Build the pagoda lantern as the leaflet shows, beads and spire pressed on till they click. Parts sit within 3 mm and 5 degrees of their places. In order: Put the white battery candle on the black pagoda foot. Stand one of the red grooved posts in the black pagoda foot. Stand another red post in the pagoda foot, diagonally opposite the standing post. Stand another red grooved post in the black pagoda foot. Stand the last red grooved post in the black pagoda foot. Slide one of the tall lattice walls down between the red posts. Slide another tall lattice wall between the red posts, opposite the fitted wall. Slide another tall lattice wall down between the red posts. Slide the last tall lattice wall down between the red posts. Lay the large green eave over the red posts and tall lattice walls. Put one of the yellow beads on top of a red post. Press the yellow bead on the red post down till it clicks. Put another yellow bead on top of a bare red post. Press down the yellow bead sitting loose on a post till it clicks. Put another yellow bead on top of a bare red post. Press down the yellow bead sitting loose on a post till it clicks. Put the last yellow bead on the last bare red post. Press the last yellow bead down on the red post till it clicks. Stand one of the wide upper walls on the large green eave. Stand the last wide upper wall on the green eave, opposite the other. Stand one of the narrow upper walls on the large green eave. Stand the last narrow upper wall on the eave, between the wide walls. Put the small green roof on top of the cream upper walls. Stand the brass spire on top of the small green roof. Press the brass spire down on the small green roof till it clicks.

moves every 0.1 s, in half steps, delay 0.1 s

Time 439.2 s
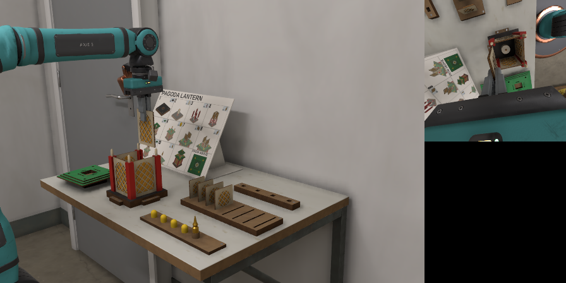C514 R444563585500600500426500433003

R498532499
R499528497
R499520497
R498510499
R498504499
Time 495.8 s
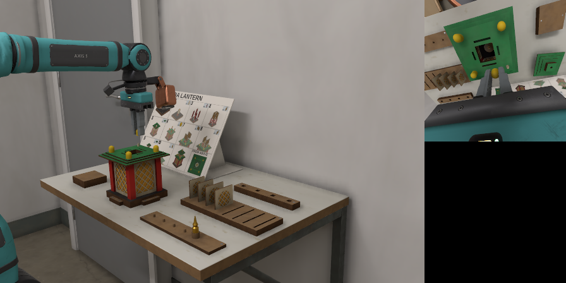C514 R437573589501600499432501574016

R487532534
R494530513
hold
R498506499
hold
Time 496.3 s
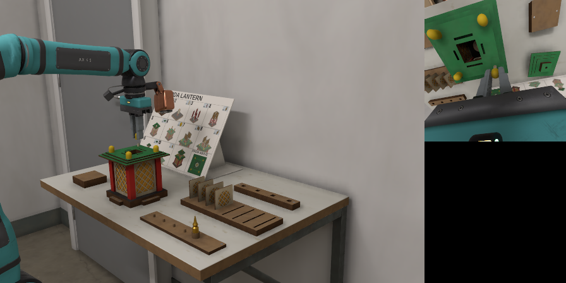C514 R436578593500600500432500574016

hold
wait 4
R499506497
R499514497
R499522497
R499524497
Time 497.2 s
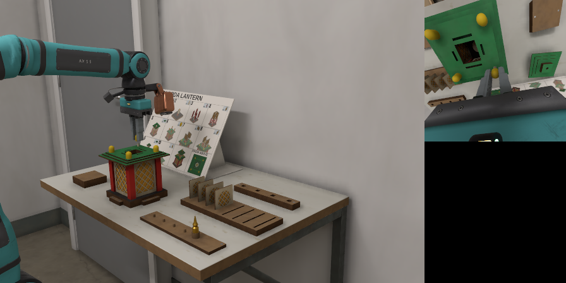C514 R436580593500600500432500574016

R498520499
R498516499
R498510499
R499504497
hold
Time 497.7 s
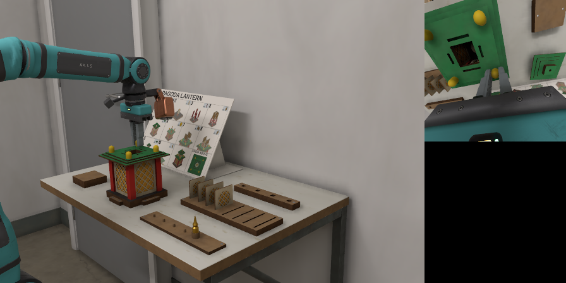C514 R436583593500600500432500574016

hold
R498502499500500500511
hold
hold
R499498497
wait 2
R498486499
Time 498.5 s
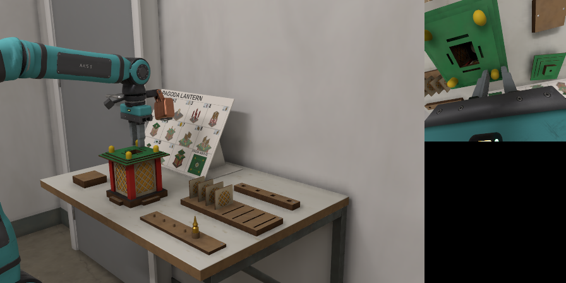C514 R436584593500600500432500574027

R498474499
R500464500
R500464500
R500474500
hold
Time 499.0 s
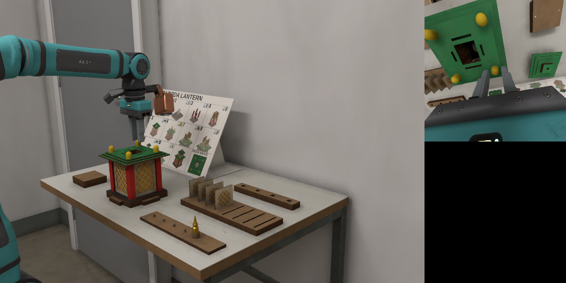C514 R436578594500600500432500574027

R499494497
R499496497500500500473
hold
hold
hold
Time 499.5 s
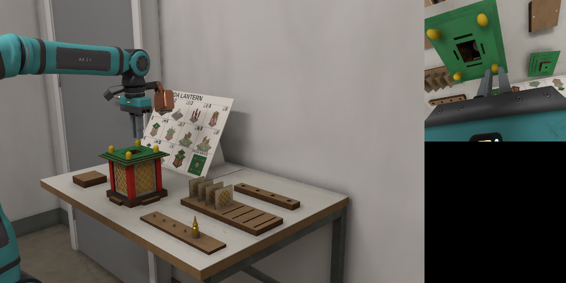C514 R436577593500600500432500574000

R498500499
R498506499
R498514499
R499520497
R499524497
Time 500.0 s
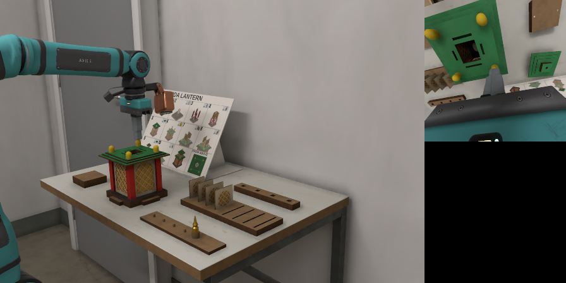C514 R436579594500600500432500574000

R500526500
R500530500
R502532501
R500532500
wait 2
R498520499
R498504499
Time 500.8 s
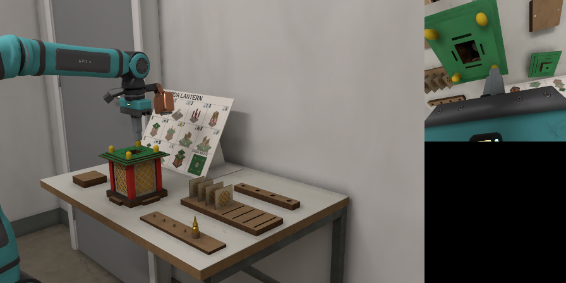C514 R436579594501600500432500574000

R499480497
R501456496
R511440487
R526444477500500500510
R551472460500500500507
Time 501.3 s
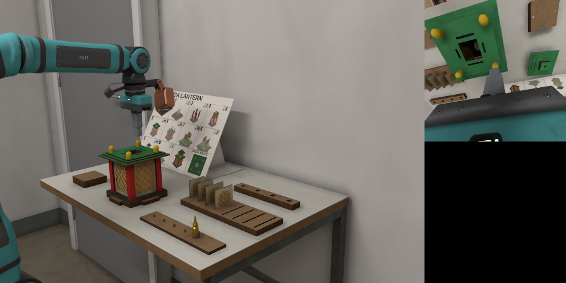C514 R437573593500600500432500574000

R575500444
R594520430500500500503
R608528421500500500505
R613532417
R616534414498500499503
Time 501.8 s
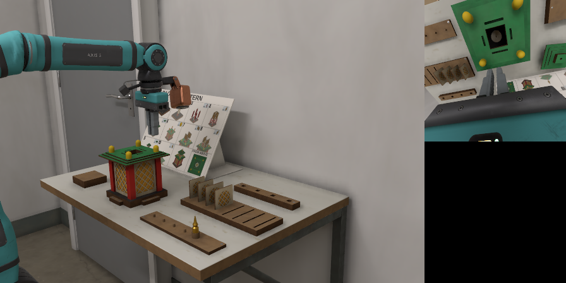C514 R452573582500600500432500574008

R616536414
R616536414499500497503
R616536414
R614536415
R606546421
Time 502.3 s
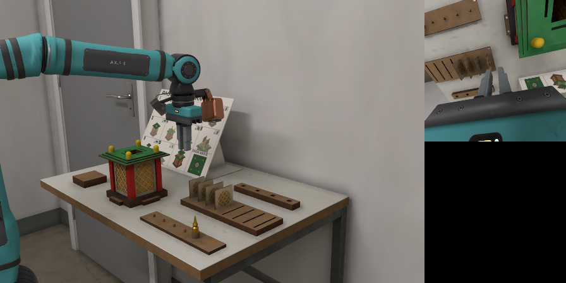C514 R480582562500600500432500574014

R592556431
R567570450
R542576469
R518564485
R506542494
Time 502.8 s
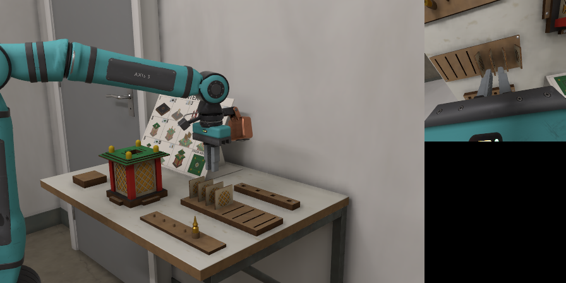C514 R496595550500600500432500574014

R501520498
hold
hold
hold
R496504499
R497514497
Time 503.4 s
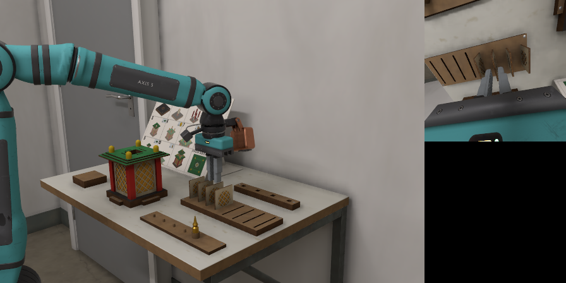C514 R496600550500600500432500574014

R497530497
R498540499
R498540499
R498530499
R498516499
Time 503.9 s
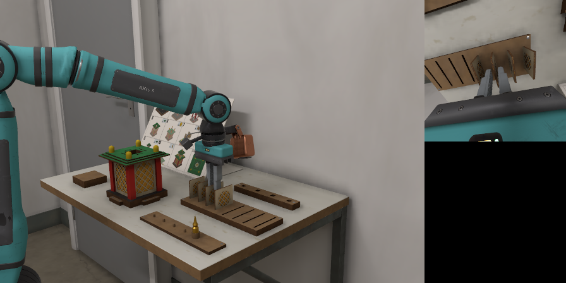C514 R496607550500600500432500574014

hold
hold
hold
R498498499500500500486
hold
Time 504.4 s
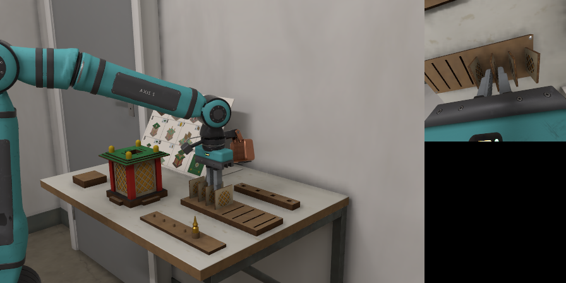C514 R496608550500600500432500574006

hold
hold
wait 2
R498484499
R498468499
R498438499
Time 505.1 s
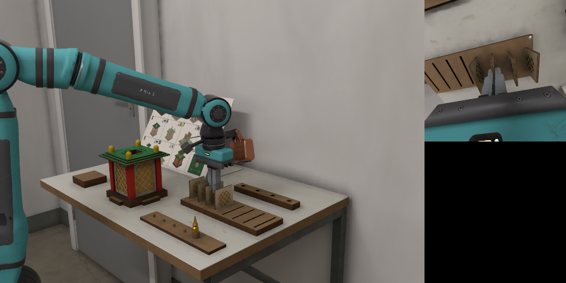C514 R496606550500600500432500574003

R496414501500498500500
R488386505500492500500
R477370507500486500500
R456364513500472500500
R435370519500458500500
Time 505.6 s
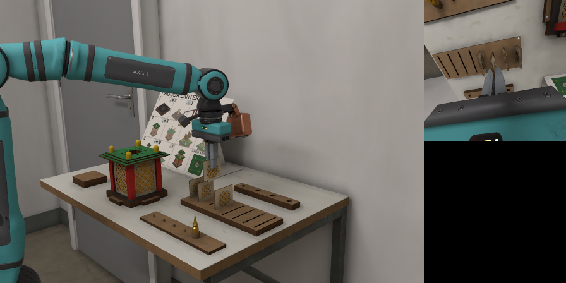C514 R493584551500600500427500568003

R412392526500444500500
R397416532500432500500
R388444535499426502500
R383464536501422503500
R381476535501422503500
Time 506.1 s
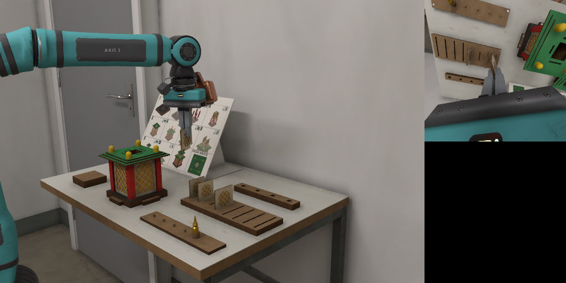C514 R472567557501600499403501526003

R381482535501422503500
R381482537499422502500
R383484538499422502500
R383482538502422501500
R386486534502424501500
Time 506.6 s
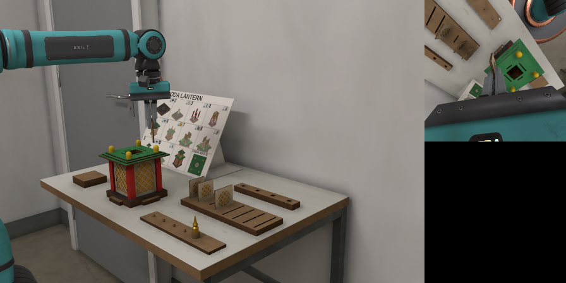C514 R450563565501600499403500474003

R395498531501432503500
R414514527501442503500
R439542520501458503500
R460558512502474501500
R479558506500486500500
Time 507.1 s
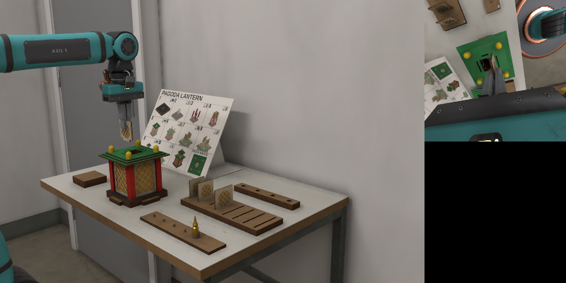C514 R430567571500600500425500434003

R491540501
R496520499
hold
hold
R498498499
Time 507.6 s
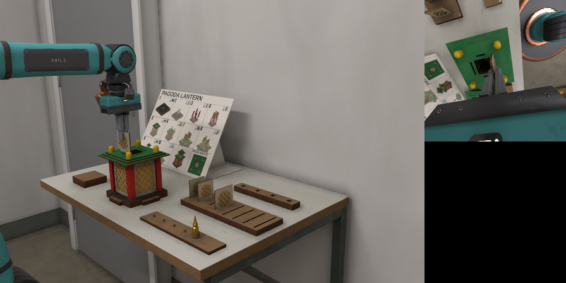C514 R429573571500600500426500432003

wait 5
R498506499
R498514499
R498518499
R499516497
hold
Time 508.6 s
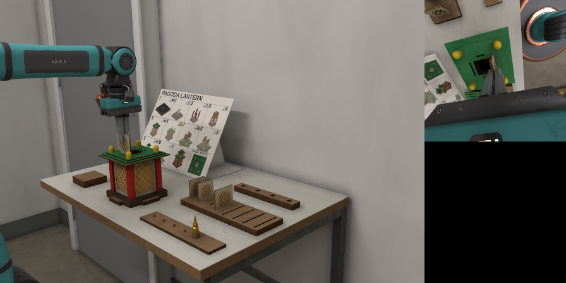C514 R429575571500600500426500432003

R499504497
R498500499
hold
hold
R498498499500500500512
hold
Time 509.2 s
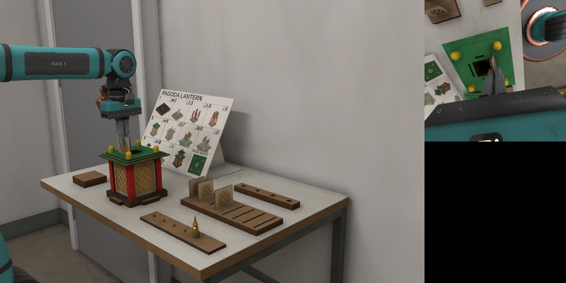C514 R429576571500600500426500432003

hold
hold
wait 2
R498484499
R499466497
R501442496500502500500
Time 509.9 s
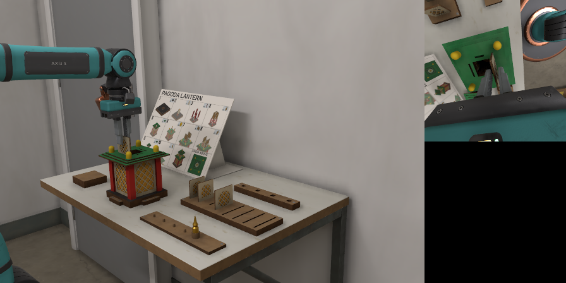C514 R429574571500600500426500432015

R508428494500506500500
R525440489500516500500
R546466481500530500500
R575500470500548500500
R599522461500562500500
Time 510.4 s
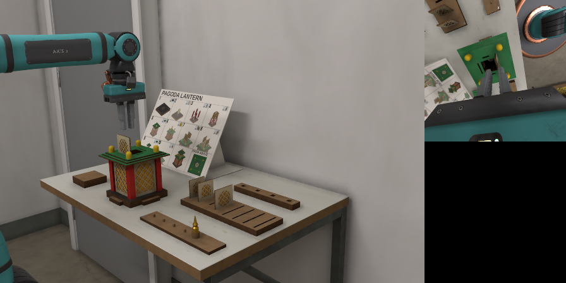C514 R436565568500600500417500445015

R618536454500572500500
R628544449500580500500
R633546447498582499500
R634546445499584497500
R634546445499584497500
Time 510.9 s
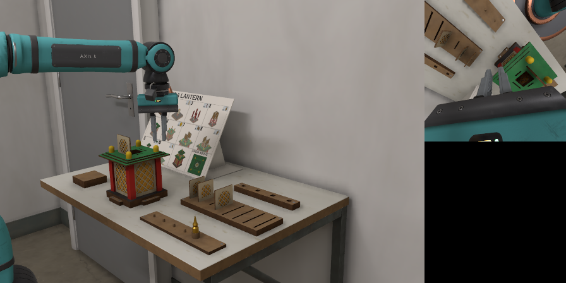C514 R463574558499600500400499498015

R636546445499584497500
R636546445499584497500
R633548447499582497500
R621552451499576497500
R604560458498566499500
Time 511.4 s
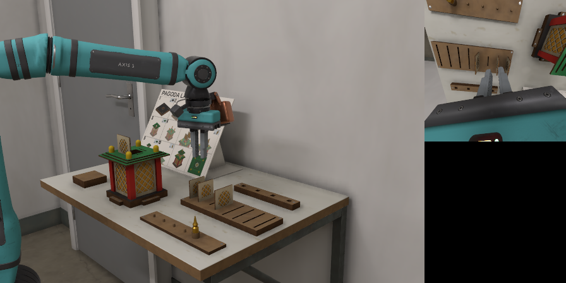C514 R491584547499600500417499556015

R577572470498548499500
R549580480499530497500
R522570490499514497500
R508546496
R500522500
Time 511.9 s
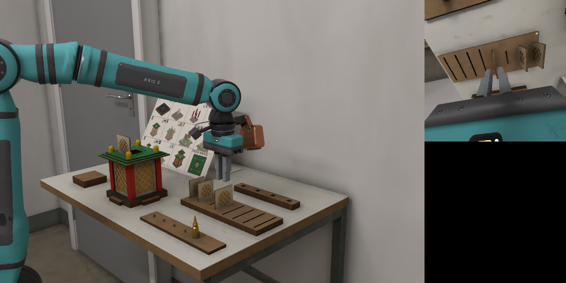C514 R502599543500600500432500574015

hold
R498500499
hold
hold
R498506499
R497514501
